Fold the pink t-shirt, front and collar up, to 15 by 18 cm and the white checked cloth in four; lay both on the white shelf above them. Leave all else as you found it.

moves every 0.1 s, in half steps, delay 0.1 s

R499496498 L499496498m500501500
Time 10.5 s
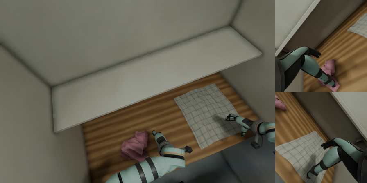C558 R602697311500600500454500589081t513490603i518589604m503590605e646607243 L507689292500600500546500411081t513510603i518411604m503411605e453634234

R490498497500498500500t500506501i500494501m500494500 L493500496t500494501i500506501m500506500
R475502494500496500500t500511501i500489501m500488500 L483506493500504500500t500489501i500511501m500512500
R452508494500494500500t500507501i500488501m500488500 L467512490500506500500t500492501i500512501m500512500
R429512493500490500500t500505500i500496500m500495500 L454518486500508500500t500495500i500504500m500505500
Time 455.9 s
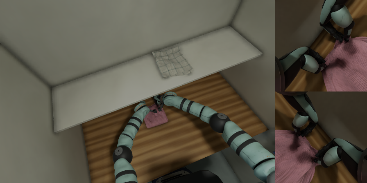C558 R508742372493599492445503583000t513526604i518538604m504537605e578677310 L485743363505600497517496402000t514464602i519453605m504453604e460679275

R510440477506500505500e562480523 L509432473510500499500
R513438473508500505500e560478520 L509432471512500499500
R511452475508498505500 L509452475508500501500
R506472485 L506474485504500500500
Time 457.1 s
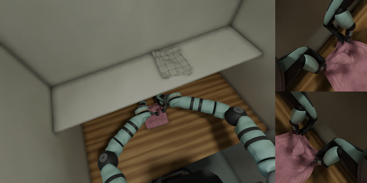C558 R511725363487599500445492583000t513526604i518538604m504537605e597673315 L487725354504600508516507402000t514464602i519453605m504453604e445676268

R516454461508500505500 L512454461510500501500
R516458457508500505500 L513458457510500501500
R519464456508500505500 L515460455508500501500e478492484
R519466454508500505500 L515464453508500503500e479492486
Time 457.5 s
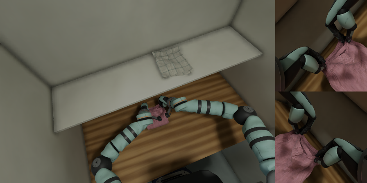C558 R515716354483598507446485583000t513526604i518538604m504537605e607672315 L490716345503599516516515403000t514464602i519453605m504453604e439675264

R521470450508500505500 L518470448508500503500e482500482
R522472446507500507500 L518474446508500501500e484506482
R520472448507498507500 L518472448510500501500
R517470452508498505500 L517470452510500501500
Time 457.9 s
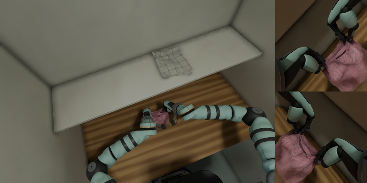C558 R519710343478597513446477581000t513526604i518538604m504537605e615673313 L494710334501597523516523404000t514464602i519453605m504453604e435676260

R516464459508500503500 L514464459508500501500m500508497
R514460465506500505500 L512460465508500503500
R511454471506500505500e514482501 L511452471508500503500
R509448475508500505500 L511448475508500501500t502480490
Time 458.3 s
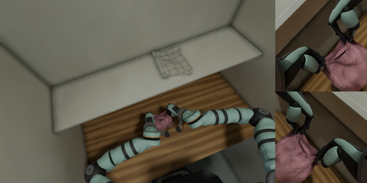C558 R522703337475595518447472580000t513526604i518538604m504537605e620672313 L496702327500596529516528405000t514464602i519453605m504454605e434676258

R508444477508500505500 L508446477508500501500
R506444481506500503500 L506446481506500503500e497478510
R503456488504500502500 L505454488506500503500e497478512
R503472492502500502500 L503470494
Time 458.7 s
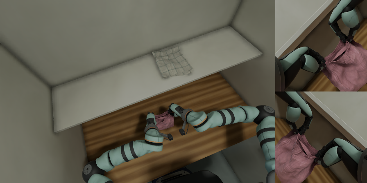C558 R523692333473594522448466579000t513526604i518538604m504537605e621667314 L498691324499594534515534407000t513464602i519453605m504454605e433672260

R500484496 L500484496
R500492498
hold
R500498498502500500500
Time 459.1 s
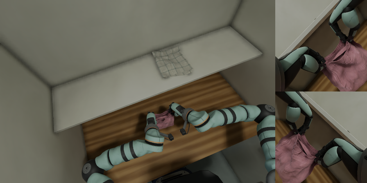C558 R523690333472593522448466579000t513526604i518538604m504537605e621667314 L498690324499594534516534407000t513464602i519453605m504454605e433671260

hold
hold
hold
hold
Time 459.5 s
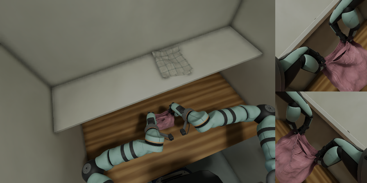C558 R523690333472593523448466578000t513526604i518538604m504537605e621667314 L498690324499594534516534407000t513464602i519453605m504454605e433671260

L500498500
hold
hold
hold
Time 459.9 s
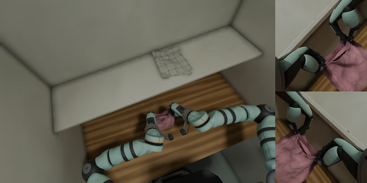C558 R523690333472593523448466578000t513526604i518538604m504537605e621667314 L498690324499594534516534407000t513464602i519453605m504454605e433671260

hold
hold
hold
hold
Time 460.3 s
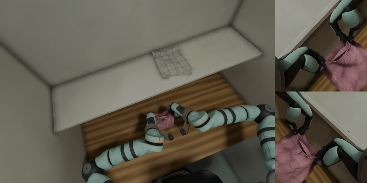C558 R523690333472593523448466578000t513526604i518538604m504537605e621667314 L498690324499594534516534407000t513464602i519453605m504454605e433671260

hold
hold
hold
hold
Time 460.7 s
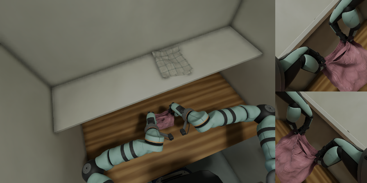C558 R523690333472593523448466578000t513526604i518538604m504537605e621667314 L498690324499594534516534407000t513464602i519453605m504454605e433671260

hold
hold
R500494496 L500494498
R500484496e499500494 L502486498e507508493
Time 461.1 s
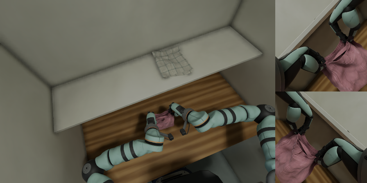C558 R523690333472593523448466578000t513526604i518538604m504537605e621667314 L498690324499594534516534407000t513464602i519453605m504454605e433671260

R500472498e497500488 L502472496502500500500e513510487
R502460496e498490484 L501458494e514498483
R503452494e497482486 L500452496e516490486
R500442496e493476487 L502444498e519484490
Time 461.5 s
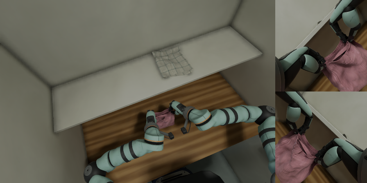C558 R523681333472593523448465578000t513526604i518538604m504537605e620664311 L498681324499594535515534407000t513464602i519454605m504454605e436671258

R500450500e495474487 L500450498e515482490
R500460500e497474488 L500460498e511478487
R500458498e497472490 L500458498e513478489
R500460498e497474490 L500460498e511478489
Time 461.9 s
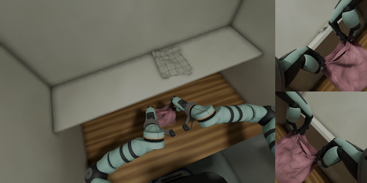C558 R523671333472593523448466578000t513526604i518538604m504537605e619658309 L498671324499594535515534407000t513464602i519454605m504454605e440666255

R500460498e497474490 L502458498e513478491
R500458498e497472490 L502458498e513478491
R500458498e497472490 L500460498e515480490
R500458498e495474489 L500460498e517482490
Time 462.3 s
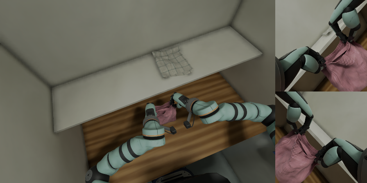C558 R523662333472593523448465578000t513526604i518538604m504537605e619652306 L498662324499594535515534407000t513464602i519454605m504454605e443661253

R500460496e495476489 L500458498e519484490
R500462498e495480489 L500460498e523488488
R500468498e493484487 L500468498e524494486
R500480498e495496487 L500482496500500500500e526506485
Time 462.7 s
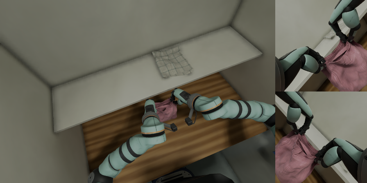C558 R523654333472593523448466578000t513526604i518538604m504537605e618647304 L498654324499594535515534407000t513464602i519454605m504454605e448658251

R500492498e495508491 Le523516490
Re496508496 L500498498
hold
hold
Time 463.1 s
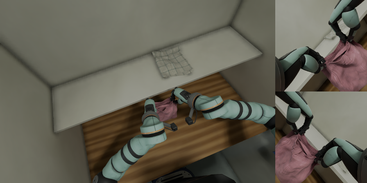C558 R523654333472593523448466578000t513526604i518538604m504537605e617648302 L498654324499594534515534407000t513464602i519454605m504454605e451660249

hold
R500484496502500502500 L500484496504500500500
R499470494506500503500 L497470494506500501500
R495454493510500505500 L495452491510500501500
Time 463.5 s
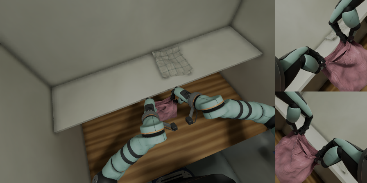C558 R523651333471593525449464578000t513526604i518538604m504537605e617647303 L497651324499593536515536408000t513464602i519454605m504454605e450660250

R491440493511500507500 L491438493514500503500
R490434495513500509500 L490436495516500504500
R490434495513498509500 L490436495516500502500
R490436495513498509500 L490436495516500502500
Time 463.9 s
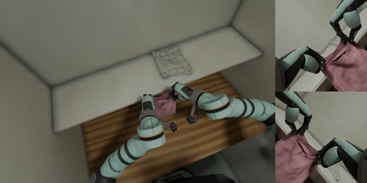C558 R520638333465588533451453574000t513527604i518538604m504537605e614644305 L495638323498588547515547413000t513463602i519453605m504454605e450657253

R490436497513500507500 L488436495516500504500
R488432499513500507500 L488432497516500504500
R488428501513500509500 L488428501516500504500e486468519
R485428505513500509500 L485428505516500502500e484464518
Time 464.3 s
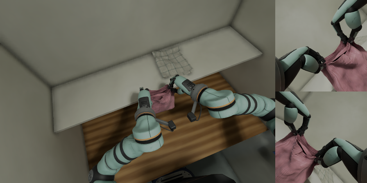C558 R518623333460582541454443568000t513527604i518538604m504537605e609638309 L492623324496582557513557419000t513463602i519454605m504454604e448651256

R483432508513500509500 L483432506516500502500e484466514
R485444512513500509500 L483444510516500504500
R486458517513500507500 L484458516516500504500
R483472526510500505500 L483472526512500501500
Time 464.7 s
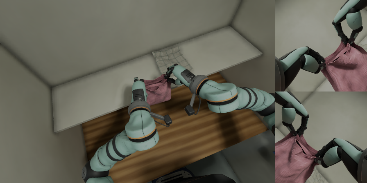C558 R514611337455575549458434563000t513527604i518538604m504537605e605634311 L489611327494575566512566426000t513463602i519454605m504454605e445645258

R480482536506500505500e493484505 L480482536506500501500
R477488546504500504500 L475488548504500500500
R472490555504500502500 L472490555504500500500
R470492559504500502500 L470492559506500501500
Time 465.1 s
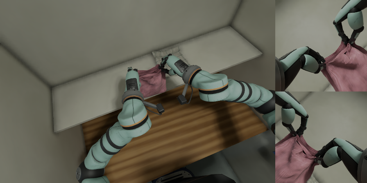C558 R508609348454572551460432561000t513527604i518538604m504537605e602630312 L483608338494573568512569428000t513463602i519454605m504454605e442641259

R470494559504500502500 L468494559506500501500
R470496557504500502500 L470496557
R472496553504500502500 L474496554504500500500e495478508
R478498554 L476498554
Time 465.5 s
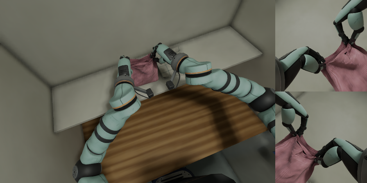C558 R501608361453571553460430559000t513527604i518538604m504537605e597627313 L476608352493571570512571430000t513463602i519454605m504454605e441636260

R480500554502500502500 L478500554
R480502556 L482502554
R482506556 L484504557502500500500
R482506556e472474501 L482506556
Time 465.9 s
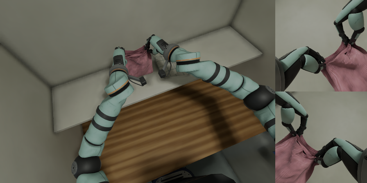C558 R496609374452570553461429559000t513527604i518538604m504537605e591623313 L471609365493570571512571431000t513463602i519454605m504454605e443633263

R482506556502500502500e468472501 L482506556
R482506554 L482508554502500500500
R482508552 L484508553
R481512550 L485510551
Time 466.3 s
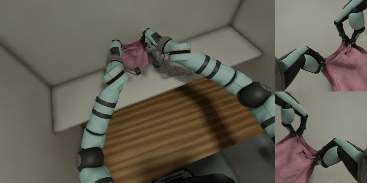C558 R491612388452570553461429558000t513527604i518538604m504537605e583617313 L466611378493570572512572431000t513463602i519454605m504454605e447628268

R483514545 L485514547
R489510533 L489512533
R494506519 L494506519
R499500506
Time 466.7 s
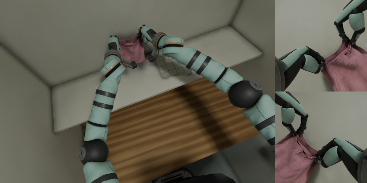C558 R488615396452569553461428558000t513527604i518538604m504537605e573611310 L463614387493570572512572431000t513463602i519454605m504454605e451625271

L504498498
hold
hold
hold
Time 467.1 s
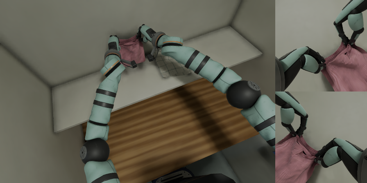C558 R488615397452569553461428558000t513527604i518538604m504537605e572611310 L463614387493569572512572431000t513463602i519454605m504454605e451625271

hold
hold
R505498492
hold
R505496492
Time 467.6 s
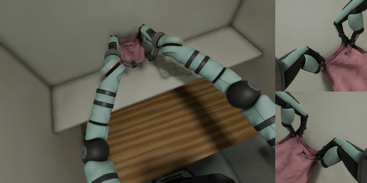C558 R488615397452569553462428558000t513527604i518538604m504537605e573611310 L463614387493569572512572431000t513463602i519454605m504454605e451625271

hold
hold
hold
hold
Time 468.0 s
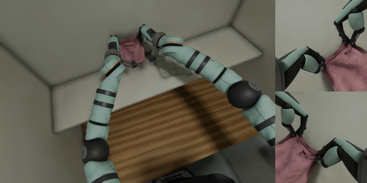C558 R488615396452569553462428558000t513527604i518538604m504537605e573611310 L463614387493569572512572431000t513463602i519454605m504454605e451625271

hold
hold
hold
R502502498 L500502500
R502508502502500500500 L500508504
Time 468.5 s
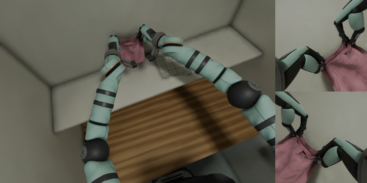C558 R488615397452569553462428558000t513527604i518538604m504537605e572611310 L463615387493569572512572431000t513463602i519454605m504454605e451625271

R502516502 L500516504
R502522500 L500522504
R503524494498500498500 L500526498498500502500
R505524486 L505524488
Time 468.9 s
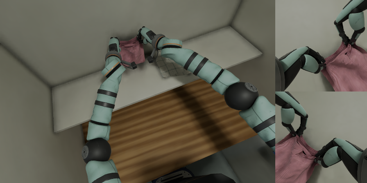C558 R488619398452569554461428558000t513527604i518538604m504537605e571613309 L462619389493570571512572431000t513463602i519454605m504454605e452627271

R510518477496500498500 L508516479496500500500
R513508469496500498500 L511506473e487508491
R516504465496500498500 L513502469496500500500
R514504463496500498500 L516502465496500500500
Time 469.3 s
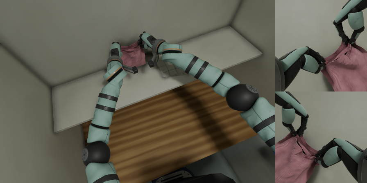C558 R489623394453572552460431560000t513527604i518538604m504537605e578619311 L464623384493571570512570429000t513463602i519454605m504454605e449630269

R513506467496500498500 L513506467494500497500
R513508469496500498500 L511506469
R513508471496500498500 L511510471496500500500
R511510471496500498500 L511512473494500499500
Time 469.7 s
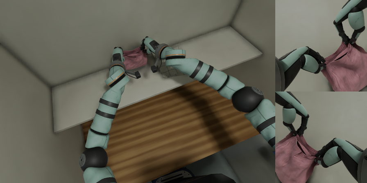C558 R492625387455574550459433562000t513527604i518538604m504537605e584625312 L467625377494574567512567427000t513463602i519454605m504454604e447635265

R511514471496500498500e520510502 L511512473494500499500
R511514471496500498500e520508502 L513512471496500500500
R511514473496500498500e514516497 L511514473496500500500
R511514475496498498500 L511514475496500500500
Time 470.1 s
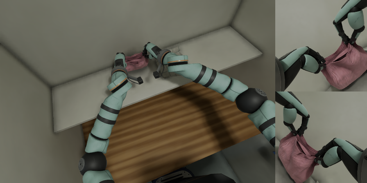C558 R494630380457576548458436564000t513527604i518538604m504537605e588628312 L469629371494577564513564424000t513463602i519454605m504454604e445638263

R511516475496498498500 L511516475494500499500
R511518475496500498500 L508518477
R510518477496500498500 L508518477496500500500
R508518479496500498500 L508518477496500500500
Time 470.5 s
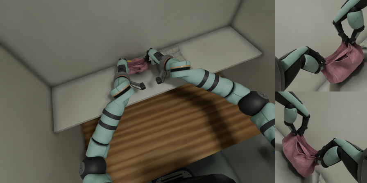C558 R496634375458578545456438565000t513527604i518538604m504537605e591632311 L471634366494579562513562422000t513463602i519454605m504454604e444642260

R508520479496500498500 L508522479494500499500
R508520479496500498500 L508522479
R510522479496500498500 L508522479496502500500
R508522479496500498500 L508520481494502499500
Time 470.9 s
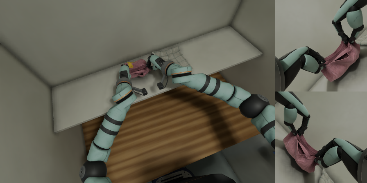C558 R498639372459580544455441567000t513527604i518538604m504537605e594636310 L472639362495580559513559421000t513463602i519454605m504454604e444646257

R508522481494500497500 L508522481494500499500
R508522483 L508522481e497510492
R508524483496500498500 L508522483496500500500
R506524481496500498500 L508524483494500499500
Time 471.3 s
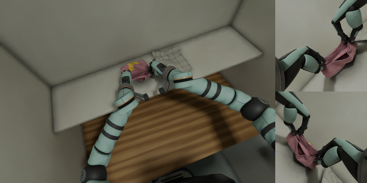C558 R499645368461582541454444569000t513527604i518538604m504537605e596640308 L474645358495582556513557419000t513463602i519454605m504454604e443649254

R506522481496500498500 L508522483494500497500
R508524483494500495500 L508522483
R508522485494500495500 L506524483494500499500
R506520484496500498500e506504499 L506520484494500499500
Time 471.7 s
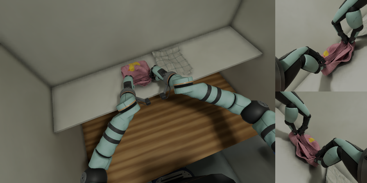C558 R501651364463585538453448571000t513527604i518538604m504537605e597643307 L475651355496585553514553416000t513463602i519454605m504454604e443652252

R505514486496500498500 L505514488496500500500
R505508492 L505508492496500500500
hold
hold
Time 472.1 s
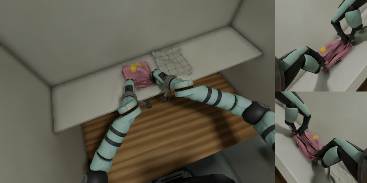C558 R501654362464586536452450572000t513527604i518538604m504537605e598644307 L476654353497586550514550415000t513463602i519454605m504454604e444653251

R500498496
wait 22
R502498496498500500500 L503498494
R503498494 L503500492498500500500
R503500492496498498500 L503500490496500500500
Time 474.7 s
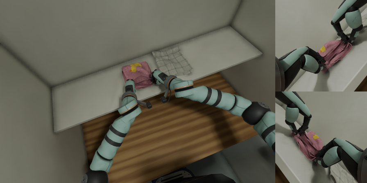C558 R501654362464586536452450572000t513527604i518538604m504537605e598644307 L476654353497587550514550414000t513463602i519454605m504454604e444653251

R505502490494498497500 L503500488496500500500
R505500492 L503500490
R503498494498500498500 L503500492498500500500
R502498496
